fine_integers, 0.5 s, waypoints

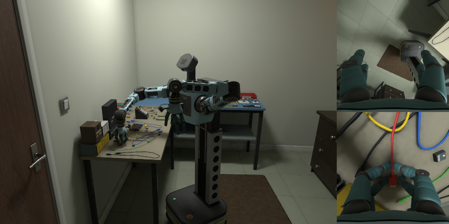R 518 -257 814, 2 1 -100, -35 94 0, 1, tips 19 -10 128, 19 7 127, -19 15 130, -19 -16 130. L 410 368 1136, 0 0 -100, -1 -100 0, 112, tips 19 66 131, 19 -66 131, -19 -66 131, -19 66 131. Base. Camera 977 1369 1600, -44 -84 -31, -88 47 -1
51797,-25699,81376,-5506,30764,47,136,1864,-1031,12832,1857,725,12738,-1857,1507,13011,-1857,-1576,13017,40965,36825,113596,-31394,142,-30,11170,1858,6608,13105,1857,-6614,13101,-1857,-6614,13101,-1857,6610,13103,0,0,0

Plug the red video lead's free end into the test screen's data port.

51290,-26788,87738,-4696,30893,73,0,1867,1614,11120,1857,-2891,9739,-1857,-3013,9409,-1857,3058,9413,40977,36814,113588,-31400,140,-24,11170,1858,6608,13105,1857,-6614,13101,-1857,-6614,13101,-1857,6610,13103,5,-2,1
